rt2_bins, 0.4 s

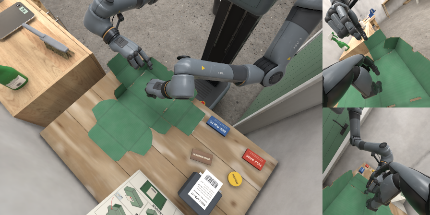R 509 -108 191, -2 44 -90, -2 90 44, 45, tips 17 4 123, 27 88 125, 6 44 75, -13 40 67. L 528 -11 90, 1 -2 -100, -22 98 -3, 8, tips 18 -30 118, 25 -65 123, 6 -44 70, -13 -40 63. Base. Camera 733 213 754, -24 -24 -94, -67 75 -2

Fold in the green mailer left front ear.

0 128 128 126 127 129 126 131 128 127 128 128 128 128 128 128 128 128 128 128 127 129 130 127 127 128 186 129 117 123 128 140 122 128 128 128 128 128 127 128 128 128
